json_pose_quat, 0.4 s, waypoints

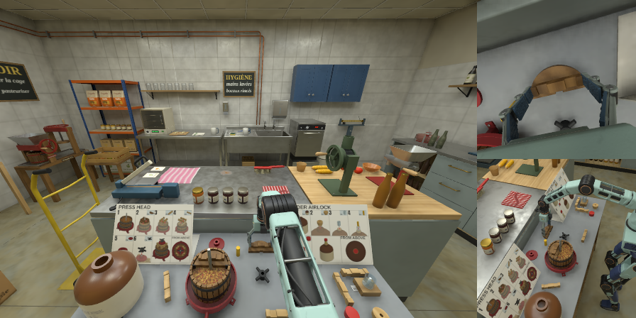R 670 9 36, -1 0 -100, 1 -100 0, 111. Base. Camera 13 135 817, 93 0 -37, 0 -100 0
{"arm": {"position": [0.670, 0.009, 0.036], "rotation": [0.002, -1.000, -0.003, 0.005], "gripper": 0.111}, "base": [0.000, 0.000, 0.000]}

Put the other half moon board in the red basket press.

{"arm": {"position": [0.648, 0.023, 0.134], "rotation": [0.002, -0.980, -0.200, 0.004], "gripper": 0.098}}
